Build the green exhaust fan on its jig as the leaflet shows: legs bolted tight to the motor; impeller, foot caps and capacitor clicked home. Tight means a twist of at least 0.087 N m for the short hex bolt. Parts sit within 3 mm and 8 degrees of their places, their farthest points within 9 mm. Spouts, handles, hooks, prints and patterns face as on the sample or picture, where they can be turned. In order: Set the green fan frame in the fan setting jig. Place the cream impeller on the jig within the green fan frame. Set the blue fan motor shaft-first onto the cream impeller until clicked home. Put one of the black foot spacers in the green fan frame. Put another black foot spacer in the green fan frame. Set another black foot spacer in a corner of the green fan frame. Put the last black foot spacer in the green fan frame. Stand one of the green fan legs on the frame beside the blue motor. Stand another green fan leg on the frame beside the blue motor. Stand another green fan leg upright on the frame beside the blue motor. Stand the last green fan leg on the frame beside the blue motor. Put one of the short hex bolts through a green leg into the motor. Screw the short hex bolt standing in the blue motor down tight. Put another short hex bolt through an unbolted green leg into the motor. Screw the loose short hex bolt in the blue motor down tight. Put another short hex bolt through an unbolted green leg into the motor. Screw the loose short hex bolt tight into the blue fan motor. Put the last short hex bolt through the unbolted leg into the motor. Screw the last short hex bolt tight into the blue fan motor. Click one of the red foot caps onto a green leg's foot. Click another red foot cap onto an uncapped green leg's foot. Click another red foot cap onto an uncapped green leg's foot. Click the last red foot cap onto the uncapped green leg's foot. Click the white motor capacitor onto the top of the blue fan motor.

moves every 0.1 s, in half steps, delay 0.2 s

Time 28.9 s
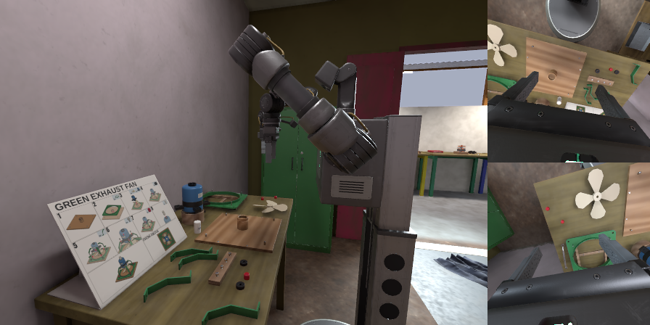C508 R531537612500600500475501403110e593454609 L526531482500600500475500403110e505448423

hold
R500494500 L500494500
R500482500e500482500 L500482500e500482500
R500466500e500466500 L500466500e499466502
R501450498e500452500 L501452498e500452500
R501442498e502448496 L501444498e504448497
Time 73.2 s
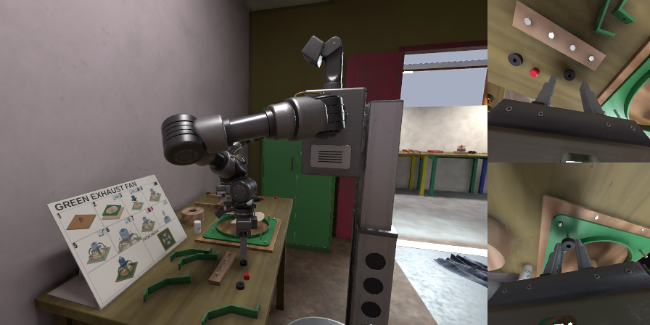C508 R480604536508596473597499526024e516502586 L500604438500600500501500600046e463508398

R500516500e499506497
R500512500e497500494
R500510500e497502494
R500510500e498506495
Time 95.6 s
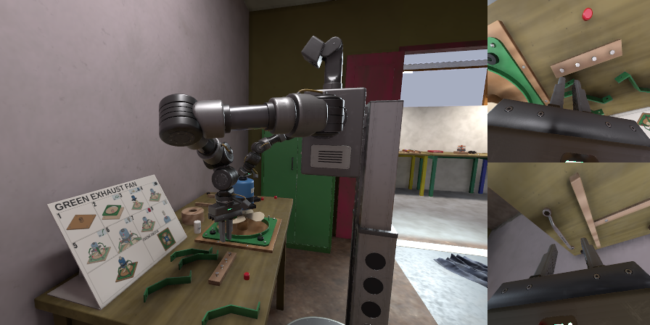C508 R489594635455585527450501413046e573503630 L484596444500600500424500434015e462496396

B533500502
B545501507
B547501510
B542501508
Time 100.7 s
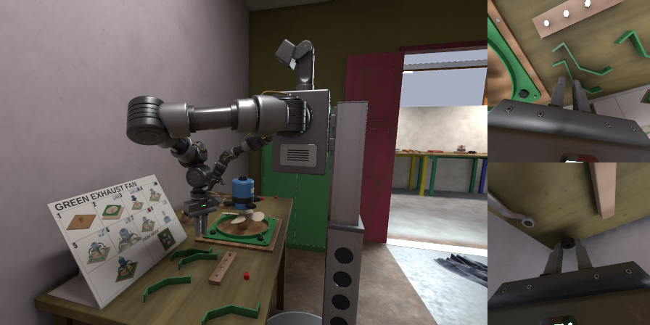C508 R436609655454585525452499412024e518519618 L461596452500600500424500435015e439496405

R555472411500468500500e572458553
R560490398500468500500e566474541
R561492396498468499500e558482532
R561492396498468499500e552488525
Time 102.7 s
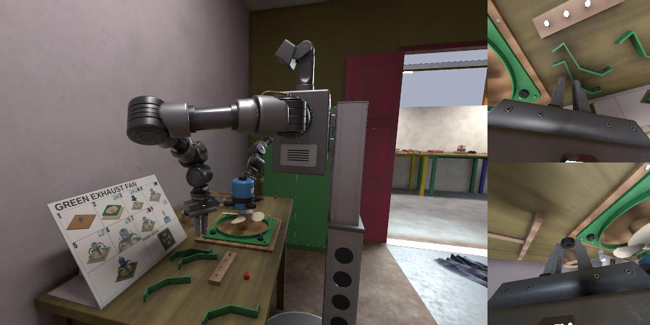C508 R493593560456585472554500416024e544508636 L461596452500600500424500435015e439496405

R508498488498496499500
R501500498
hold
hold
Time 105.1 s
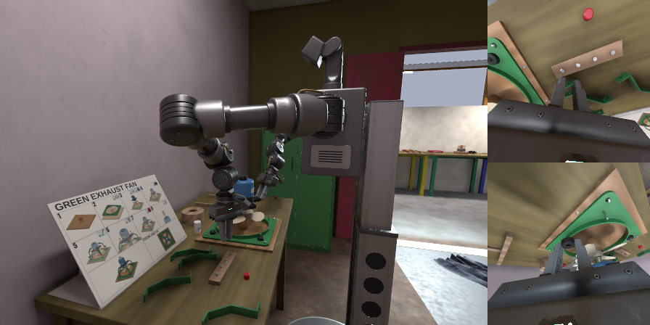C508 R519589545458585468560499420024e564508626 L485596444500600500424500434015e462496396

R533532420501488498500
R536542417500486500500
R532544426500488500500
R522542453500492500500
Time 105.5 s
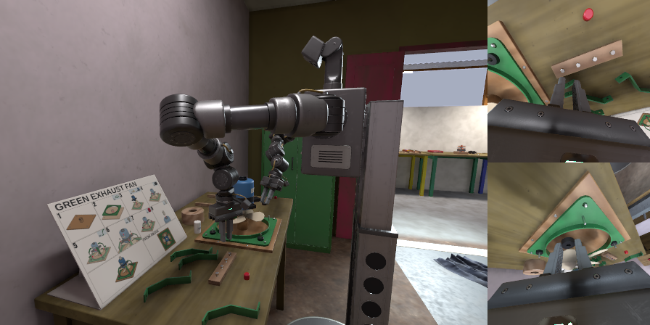C508 R524592533461585466565499424024e554514620 L485596444500600500424500434015e462496396

R510536480500494500500
R501522498
R499508502
hold
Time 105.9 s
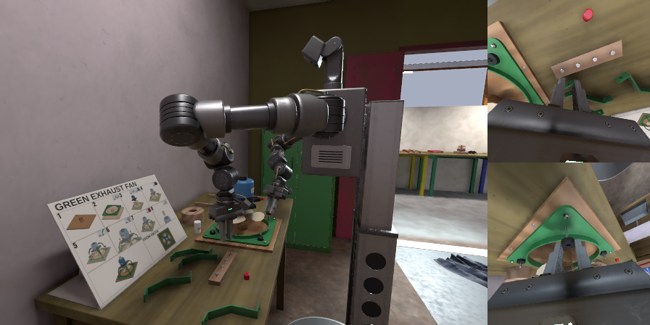C508 R529601523464586463571499429024e551526614 L485596444500600500424500434015e462496396

hold
hold
R500502500
R502506501
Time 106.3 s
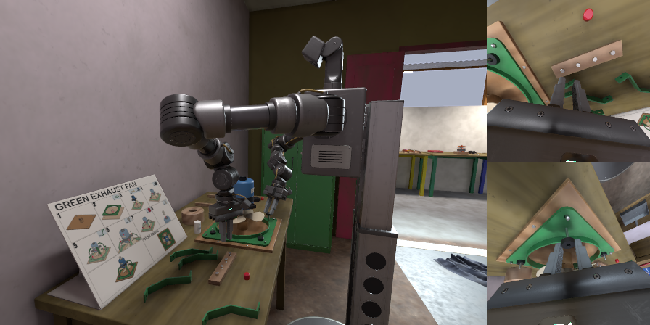C508 R529602523464585463571499429024e552527614 L485596444500600500424500434015e462496396

R502510501
R500512500
R500514500e507508499
R498516499e507512499
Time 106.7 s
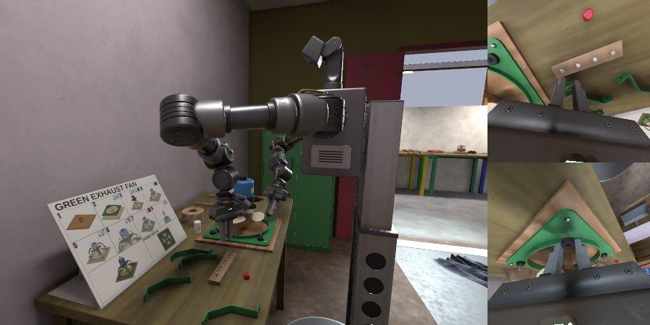C508 R529603523464586463571499429024e553528614 L485596444500600500424500434015e462496396

R496518498e509514500
R498512499e509512500
R500512500e509510500
R500512500e509510500
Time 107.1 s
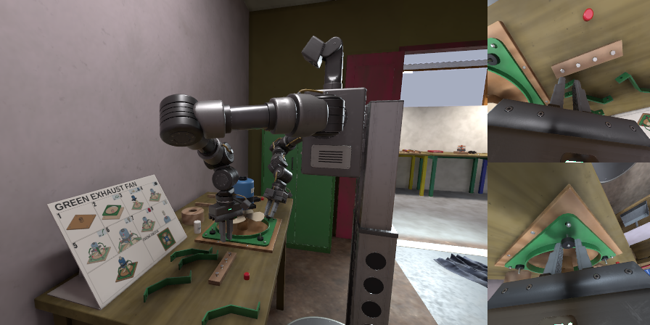C508 R529606523464586463571499429024e555530614 L485596444500600500424500434015e462496396

R499512502e509510500
R499512502e509510500
R499512502e507508499
R500512500e507508499
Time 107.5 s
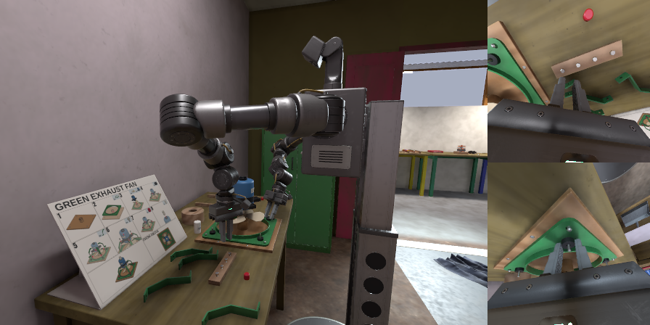C508 R529608523464585463571499429024e556532614 L485596444500600500424500434015e462496396

R500514500e508510497
R500518500e506512497
R500500500500500500500e498500499
Re494498499
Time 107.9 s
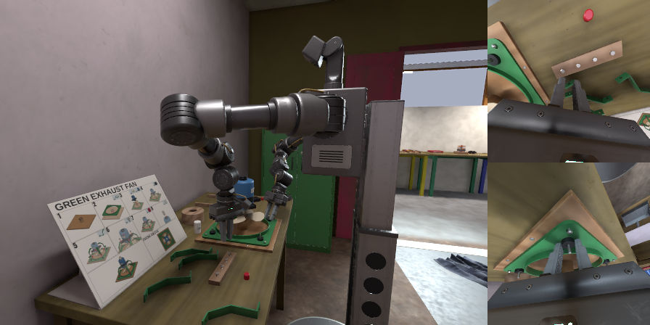C508 R529609523463585463571500429024e558533614 L485596444500600500424500434015e462496396

R498500499
hold
hold
hold
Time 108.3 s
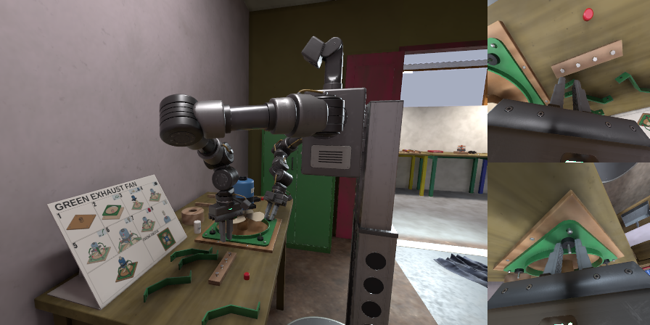C508 R529609523463585463571499429024e557533614 L485596444500600500424500434015e462496396

R498500499500500500510
hold
R500500500
hold
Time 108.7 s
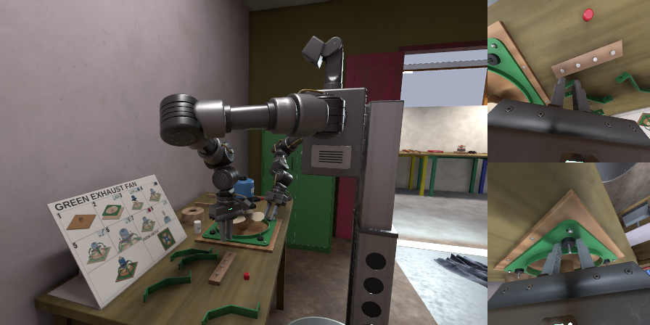C508 R529609523463585463571500429034e557533614 L485596444500600500424500434015e462496396

hold
hold
R502498501 L497500501500498500500
R506488505 L489502503500492500500
R510472512501500498500 L478504507500486500500
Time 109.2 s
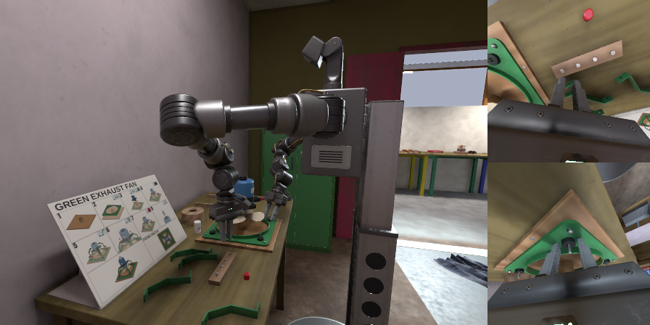C508 R529609523463585463571500429034e557533614 L485596444500600500424500434015e462496396

R510450523498500495500 L467506512500476500500
R508430533497500489511 L457510514500470500500
R496416543494500481500 L451512517500466500500
R480410544493502474500 L451510517500466500500
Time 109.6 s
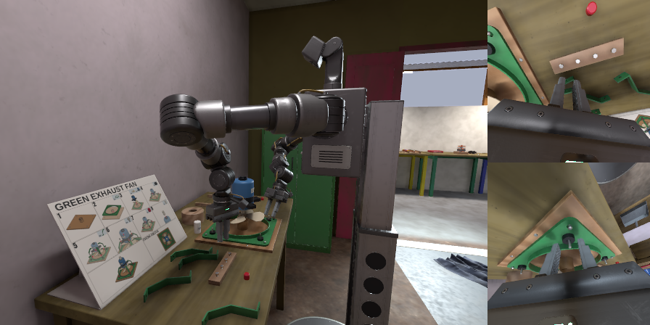C508 R530604526464586462571498429034e557528617 L481597445500600500431500428015e462496396

R453414530492504471500 L451510517500466500500
R431422511491506473500 L453510516500466500500
R416428497490508477500 L453510516500466500500e497502514
R411432490489510478500 L453510516502466501500e498504512
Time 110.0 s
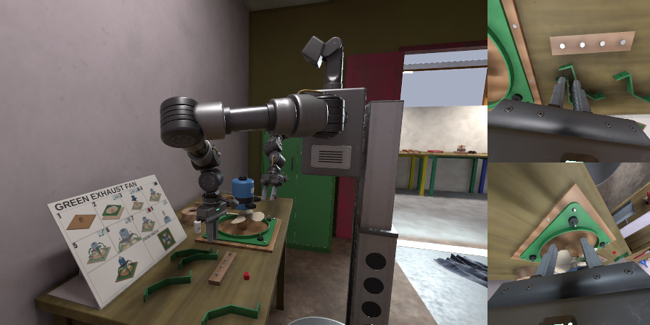C508 R527587533477588458568485429045e551503621 L471599449500600500450500414015e462498398

R410434487489510478500 L461508514502472501500e498502512
R409432489489510478500e464444470 L473506509499480502500e500504513
R409432489486510479500e467454472 L485502503
R410432487485512481500e468464470
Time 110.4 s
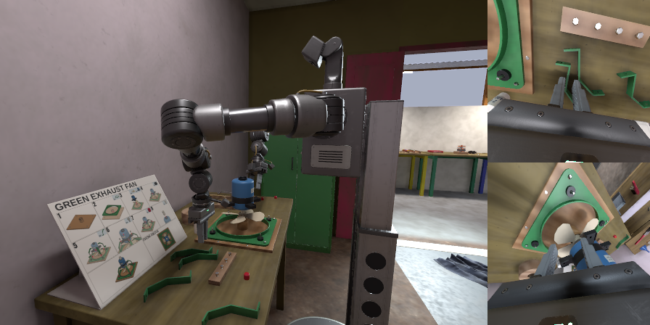C508 R512575532486588454561471427045e543489616 L463601451501600500468500405015e461499400

R412434488485512481500e468470470 L500500500
R410432487484512483500
R410436482484514483500
R409440471483514485500
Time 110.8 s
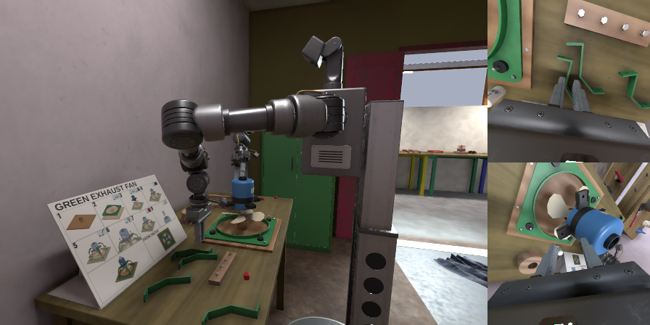C508 R491559530496583445549454426045e536480610 L460601452500600500474500403015e461499401

R413454450483518485500
R420468429482520486500
R430484409483522489500
R442498407485520490500e454534445
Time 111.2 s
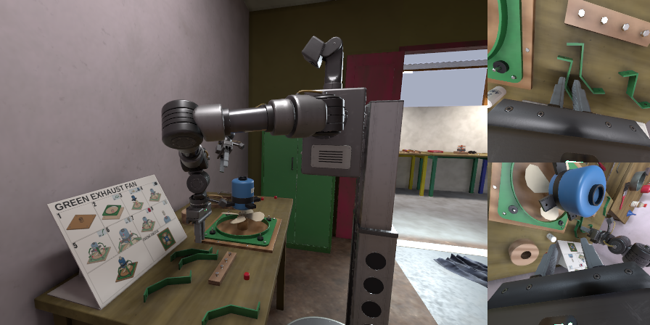C508 R475548526499578437537442428045e528479601 L460601452500600500474500403015e461499401

R459508422488518494500e468528454
R473510448493514496500e480524469
R488508476496508500500e493518487
hold
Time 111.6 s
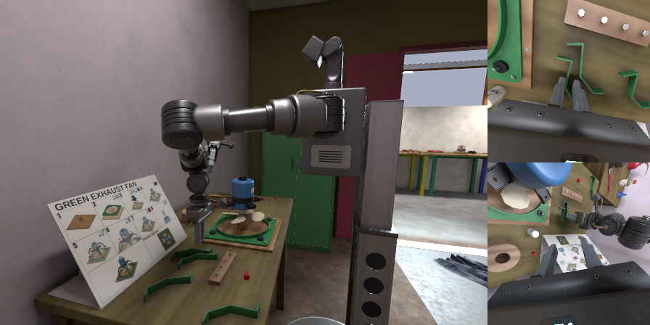C508 R462546508497571429522431431045e519484590 L460601452500600500474500403015e461499401

R502500501
hold
hold
L503512499
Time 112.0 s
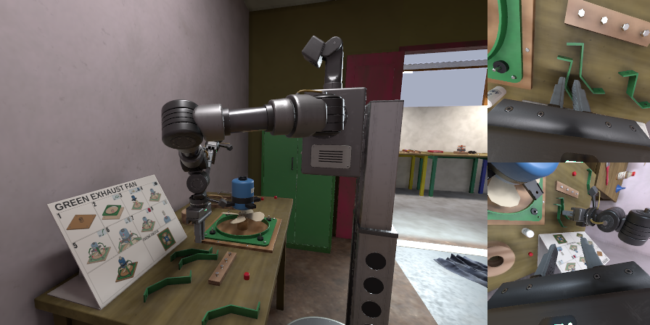C508 R459547504494569428518429431045e518487589 L460601452500600500474500403015e461499401

L505524498
L507538499501498498500
L504546500
L503548499
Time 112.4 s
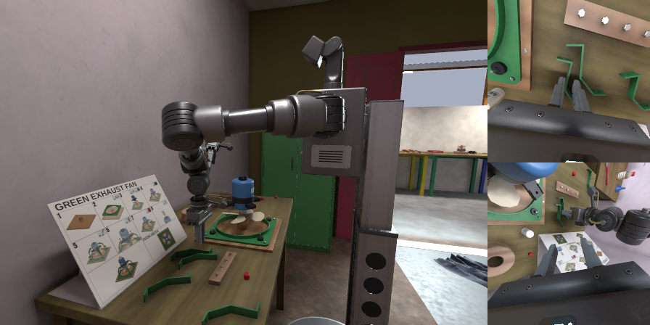C508 R460547504493569428518429431045e518487589 L461603452500600500474500403015e461500402

L503542499
R500500500 L502528501
L500516500
L500508500
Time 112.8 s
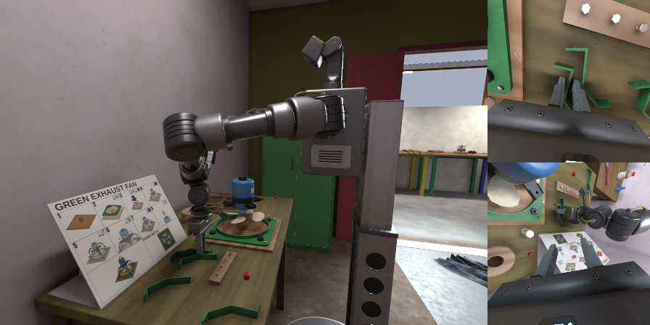C508 R459547504493569428518429431045e518487589 L461612452501600500475500403015e462507403

hold
hold
L500498500502500501484
hold
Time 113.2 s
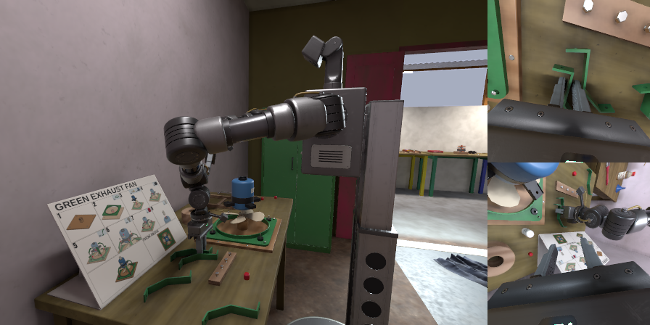C508 R459547504493569428518429431045e518487589 L461615452501600500475500403015e462509403

L500500500
hold
hold
hold
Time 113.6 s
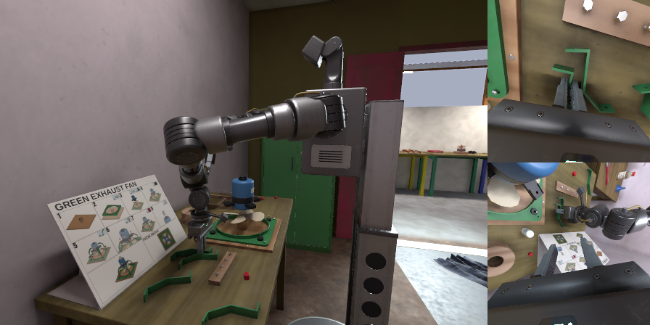C508 R459547504493569428518429431045e518487589 L461615452500600501475501403004e462509402

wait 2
L500484500500500500500
L500468500499502502500
L497446505503510508500e495458493
L497438510504520513500
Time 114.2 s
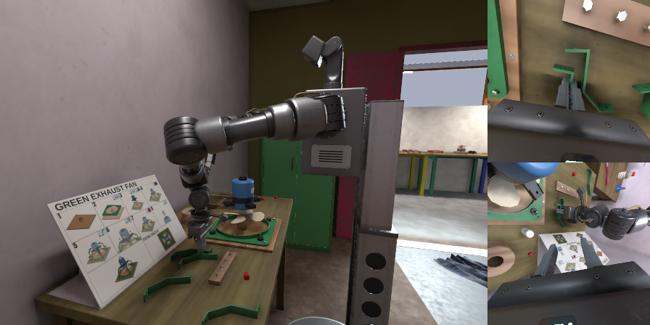C508 R459547504493569428518429431045e518487589 L461614452500600501475501403003e462508402

L497438523508528520500
L498444535509532522500
L497450541510532523500
L496452543511532522500
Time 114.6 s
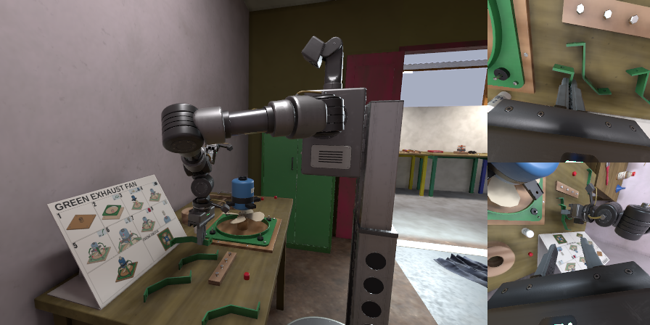C508 R459547504494569428518429431045e518487589 L461603454492600504464501407003e461500400

L498452544512532520500
L498450546515534519500
L499450545515532519500e499478488
L499450545518532518500e503480481
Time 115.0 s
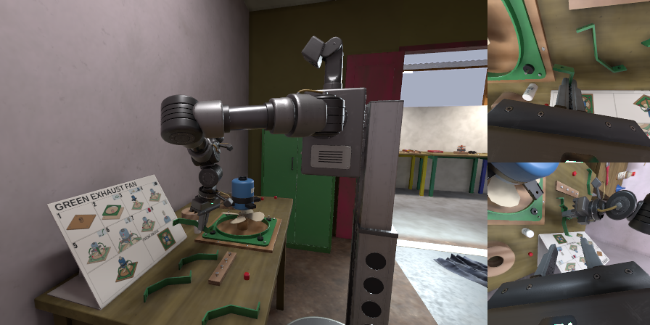C508 R459547504494569428518429431045e518487589 L460593463479597515444500417003e461495401

L498450546518532518500
L501450546519532516500
L501448546519532515500
L504450545520532513500
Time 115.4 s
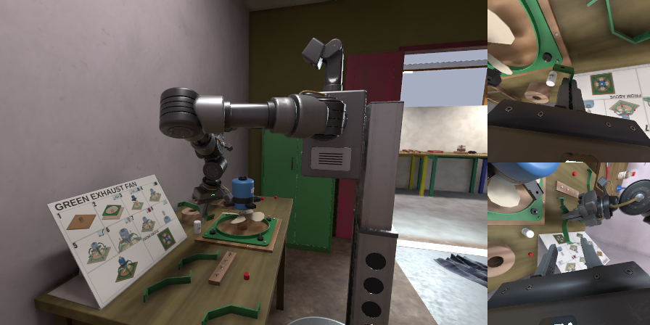C508 R459547504493569428518429431045e518488589 L460584471473592529428501430003e462492397

L504450545522532514500
L503450547523532512500
L503448547523532512500e510508463
L504450545522532509500e509504469
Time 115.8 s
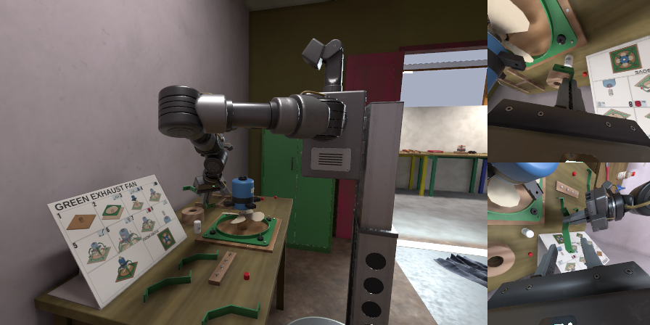C508 R459547504493569428518429431045e518488589 L460574480472584546415501448003e463492391

L504460536519526507500
L505472525514518503500
L502484513508510502500
hold
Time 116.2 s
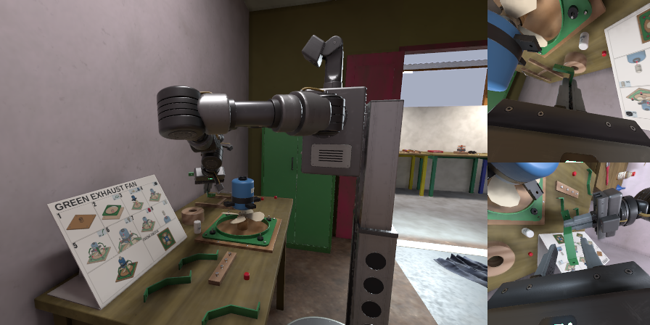C508 R459547504494569428518430431045e517487589 L461564489479574564405500468003e465493385

hold
hold
R500508491
R499516481
